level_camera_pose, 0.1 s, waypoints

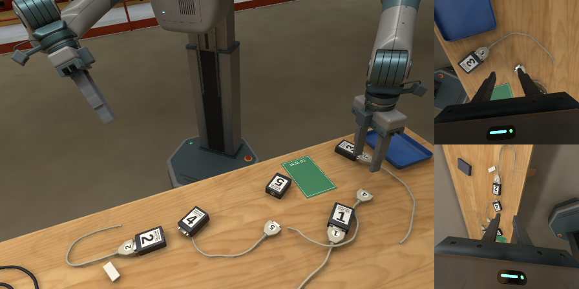R -291 371 551, 38 88 -29, -27 41 87, 36. L 366 553 544, 6 100 -7, 21 -9 -97, 62. Camera 645, -5 65 75, 100 7 0
R427593388538588471473541587036 L592638386506600493521491403062

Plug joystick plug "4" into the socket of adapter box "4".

R427593388539587471473541587036 L592640380503600496541495409062
